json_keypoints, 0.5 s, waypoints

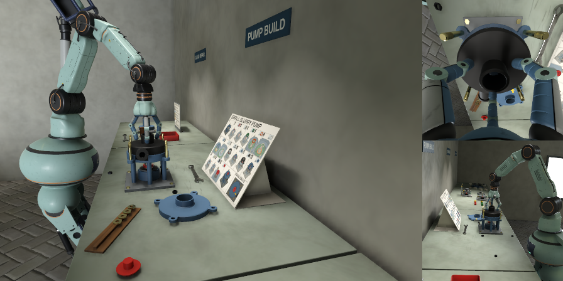R 334 -326 1036, 1 0 -100, 86 -51 1, 76, tips 0 -46 146, 40 23 147, -40 23 147. Base. Camera 293 -1405 1258, 27 94 -22, 96 -28 1
{"arm": {"points": [333.3, -325.2, 1155.9, 292.8, -301.0, 1035.6, 375.6, -350.1, 1036.3], "thumb": [0.0, -45.6, 146.1], "index": [40.2, 23.4, 146.7], "middle": [-40.0, 23.4, 146.5]}, "base": [0.0, 0.0, 0.000]}

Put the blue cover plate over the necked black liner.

{"arm": {"points": [332.5, -324.4, 1233.0, 292.1, -300.3, 1112.6, 374.7, -349.2, 1113.4], "thumb": [0.0, -45.7, 146.1], "index": [39.9, 23.2, 146.7], "middle": [-39.9, 23.2, 146.5]}}
